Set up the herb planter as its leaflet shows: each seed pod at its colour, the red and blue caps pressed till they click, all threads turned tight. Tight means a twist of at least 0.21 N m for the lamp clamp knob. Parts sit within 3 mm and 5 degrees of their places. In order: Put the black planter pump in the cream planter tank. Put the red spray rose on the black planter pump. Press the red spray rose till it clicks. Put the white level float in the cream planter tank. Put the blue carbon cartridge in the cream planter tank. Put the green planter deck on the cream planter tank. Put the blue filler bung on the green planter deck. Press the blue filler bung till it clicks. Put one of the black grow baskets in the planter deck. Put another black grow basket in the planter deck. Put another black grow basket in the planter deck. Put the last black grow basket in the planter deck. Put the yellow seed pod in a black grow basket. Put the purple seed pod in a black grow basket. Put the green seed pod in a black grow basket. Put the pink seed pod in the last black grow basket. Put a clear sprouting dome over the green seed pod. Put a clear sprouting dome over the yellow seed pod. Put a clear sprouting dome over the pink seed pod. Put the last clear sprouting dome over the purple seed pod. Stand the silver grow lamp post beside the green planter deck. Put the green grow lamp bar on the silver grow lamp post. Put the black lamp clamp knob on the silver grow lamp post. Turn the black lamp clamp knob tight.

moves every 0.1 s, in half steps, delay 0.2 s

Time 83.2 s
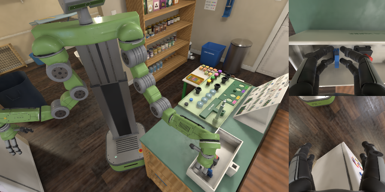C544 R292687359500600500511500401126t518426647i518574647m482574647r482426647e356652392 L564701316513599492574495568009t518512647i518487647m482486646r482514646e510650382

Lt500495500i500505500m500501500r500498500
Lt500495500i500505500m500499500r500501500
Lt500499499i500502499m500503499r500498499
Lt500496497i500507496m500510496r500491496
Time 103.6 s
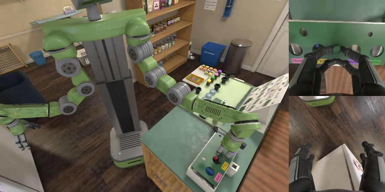C544 R301687366500600500512500401126t518426647i518574647m482574647r482426647e364652400 L585678326500600500573500568015t518515647i518484647m482495643r482505643e534625382

L499520502
L499520502
L499518502
L499510502
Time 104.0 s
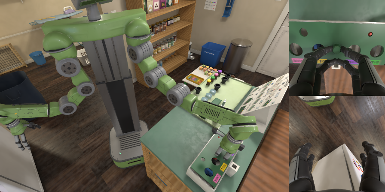C544 R301687366500600500512500401126t518426647i518574647m482574647r482426647e364652400 L585684326500600500573500568015t518515647i518484647m482495643r482505643e533627383

hold
hold
hold
hold
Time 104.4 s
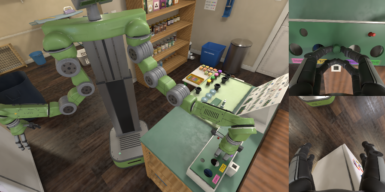C544 R301687366500600500512500401126t518426647i518574647m482574647r482426647e364652400 L585685326500600500573500568015t518515647i518484647m482495643r482505643e533628383

L499504502
L499514502
L499516502
L500512502
hold
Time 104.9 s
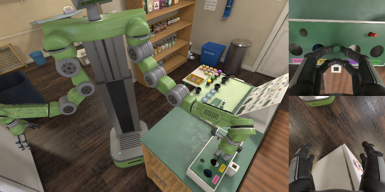C544 R301687366500600500512500401126t518426647i518574647m482574647r482426647e364652400 L584687326500600500573500568015t518515647i518484647m482495643r482505643e533629383

L499498502
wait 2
Lt500487495i500520492m500512494r500488494
Lt500499500i500501500m500501500r500499500
Lt500501500i500499500m500499500r500501500
Lt500501500i500499500m500499500r500501500
Lt500501499i500499499m500499499r500501499
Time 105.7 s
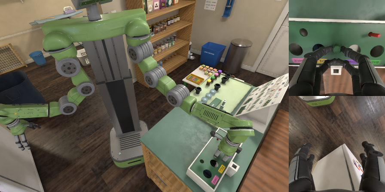C544 R301687366500600500512500401126t518426647i518574647m482574647r482426647e364652400 L585688326500600500573500568020t518518647i518481647m482493644r482507643e533629383

Lt500502499i500498499m500498499r500502499
Lt500508499i500492499m500488501r500511501
Li500493500m500486503r500513503
Lt500504500i500497500m500488503r500512503
Lm500493502r500508502
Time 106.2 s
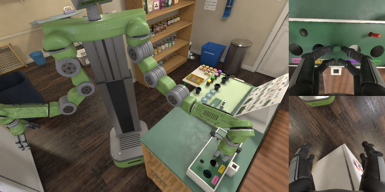C544 R301687366500600500512500401126t518426647i518574647m482574647r482426647e364652400 L584688326500600500573500568032t518524646i518476646m482484644r482516644e533629383

L500494502t500502500i500498500m500493501r500507501
L500476502t500504500i500496500m500493501r500507501
L500456508
L498448535
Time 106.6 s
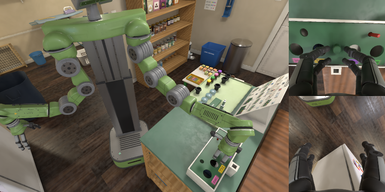C544 R301687366500600500512500401126t518426647i518574647m482574647r482426647e364652400 L585686326500600500573500568037t518527647i518474646m482475646r482525646e533629383

L497452566
L499472591
L500494605
L499510609502502501500
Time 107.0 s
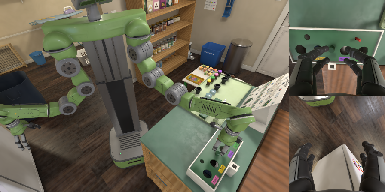C544 R301687366500600500512500401126t518426647i518574647m482574647r482426647e364652400 L584677338501600499573500568041t518529647i518471646m482472647r482528647e531632391

L499514609
L499514609
L499514609
L499514609e471512558
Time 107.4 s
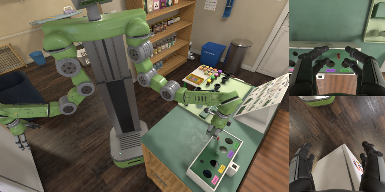C544 R301687366500600500512500401126t518426647i518574647m482574647r482426647e364652400 L584679361501600499574500568041t518529647i518471646m482472647r482528647e525639406

L498514612e470508556
L500514611e471510552
Re500502500 L500516611e472510548
L499516609
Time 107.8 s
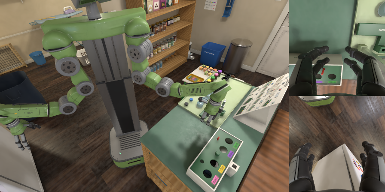C544 R301687366500600500512500401126t518426647i518574647m482574647r482426647e364652400 L584682387500600499574500568041t518529647i518471646m482472647r482528647e518642418

L499514609
L500514611
L499514609502502500500
L497514610
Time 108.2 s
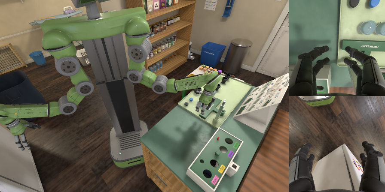C544 R301687366500600500512500401126t518426647i518574647m482574647r482426647e364652400 L584685407500600499574500568041t518529647i518471646m482472647r482528647e513644428

L497514610
L499518609502500501500
L501522607
L499536591
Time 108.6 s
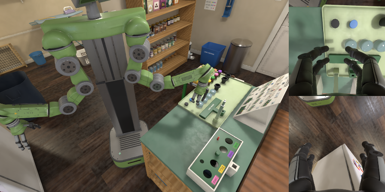C544 R301687366500600500512500401126t518426647i518574647m482574647r482426647e364652400 L583688431500600499574500567041t518529647i518471646m482472647r482528647e509645434

L500548570
L499548541
L500538516
L501520504
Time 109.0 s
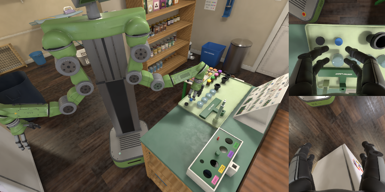C544 R301687366500600500512500401126t518426647i518574647m482574647r482426647e364652400 L583698446500600500574501567041t518529647i518471646m482472647r482528647e509648437

L500506500
hold
hold
hold
